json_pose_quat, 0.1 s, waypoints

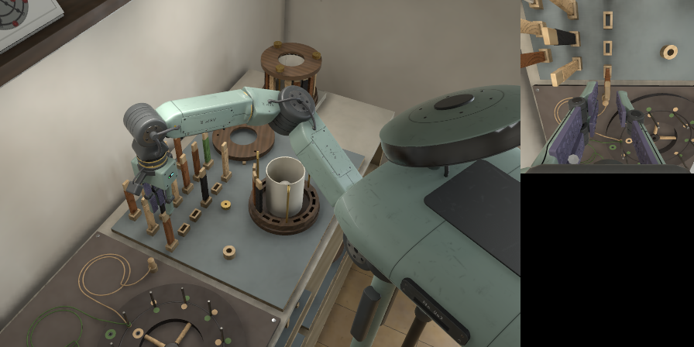R 589 345 1048, 0 0 -100, -90 -43 0, 24. Base. Camera -141 603 1916, 56 -42 -72, -60 -80 0
{"arm": {"position": [0.589, 0.345, 1.048], "rotation": [0.002, -0.845, 0.535, -0.001], "gripper": 0.024}, "base": [0.000, 0.000, 0.000]}

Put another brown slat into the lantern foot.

{"arm": {"position": [0.589, 0.345, 1.024]}}
